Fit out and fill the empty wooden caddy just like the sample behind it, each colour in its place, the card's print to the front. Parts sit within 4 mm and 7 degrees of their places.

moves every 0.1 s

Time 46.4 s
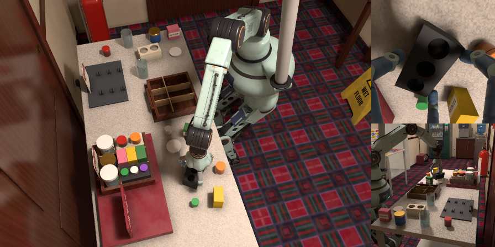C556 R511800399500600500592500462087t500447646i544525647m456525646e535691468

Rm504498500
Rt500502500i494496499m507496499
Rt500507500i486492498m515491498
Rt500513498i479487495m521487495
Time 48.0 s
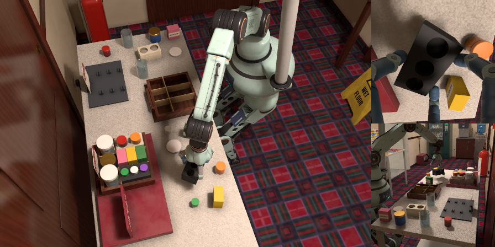C556 R511790399500600500592500461072t500449646i535522647m466522647e536686471

R498475513500504500500t500503500
R495469531500509500500
R492472547500514500500i501499500
R491484556500518499500
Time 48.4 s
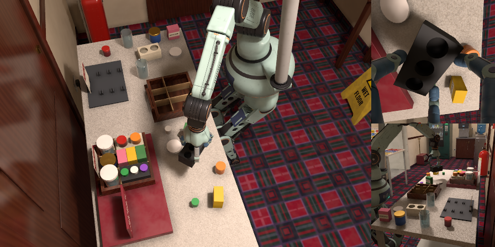C556 R509777414500600499585499447072t500449647i535522647m466522647e537674482

R491494560501520499500m499499500
R490498561501521500500
R490499561501521500500
R491499561501520499500
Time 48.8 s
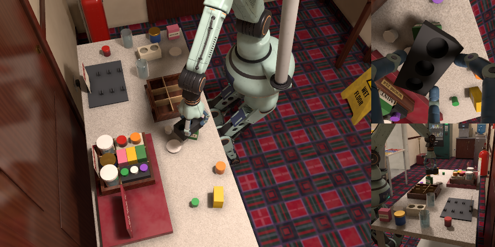C556 R506776437500600498567499426073t500449647i535522647m466522647e537661499

R491500560501520499500
R490500560501520500500
R490500560501520500500
R490500561501520500500
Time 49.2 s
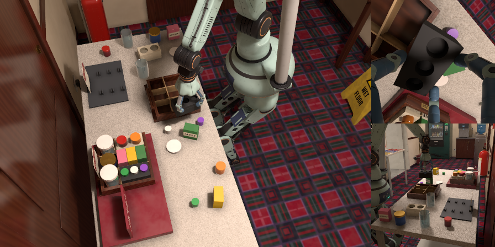C556 R502776467500600498538498408073t500449647i535522647m466522647e540654515

R492507551501516500500
R495519532501509500500
R497523515501504500500
R499518505
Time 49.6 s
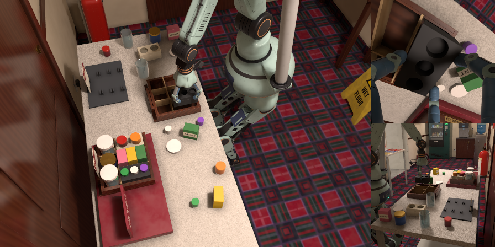C556 R500784479500600498526498403073t500449647i535522647m466522647e539653519

R500510501
hold
hold
hold
